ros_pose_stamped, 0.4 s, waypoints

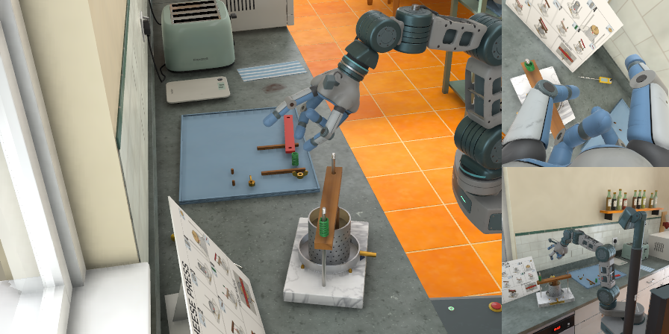R 597 310 1234, 58 20 -79, 28 -96 -4, 35, tips 0 -26 157, 93 0 157, 0 28 158, 24 0 99. Base. Camera 664 1515 1927, 4 -85 -53, -100 -1 -6
pose: {position: {x: 0.5975, y: 0.3097, z: 1.2344}, orientation: {x: -0.938, y: -0.126, z: -0.317, w: 0.064}}
gripper: {position: 0.0353}
thumb: {thumb_x: 0.0000, thumb_y: -0.0263, thumb_z: 0.1571}
index: {index_x: 0.0933, index_y: 0.0000, index_z: 0.1575}
middle: {middle_x: 0.0000, middle_y: 0.0280, middle_z: 0.1578}
ring: {ring_x: 0.0236, ring_y: 0.0000, ring_z: 0.0986}
base: {forward: 0.0000, left: 0.0000, turn_left: 0.000}

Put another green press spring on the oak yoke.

pose: {position: {x: 0.6441, y: 0.1647, z: 1.1398}, orientation: {x: -0.963, y: 0.022, z: -0.267, w: 0.024}}
thumb: {thumb_x: 0.0000, thumb_y: -0.0262, thumb_z: 0.1571}
middle: {middle_x: 0.0000, middle_y: 0.0281, middle_z: 0.1577}
ring: {ring_x: 0.0235, ring_y: 0.0000, ring_z: 0.0986}
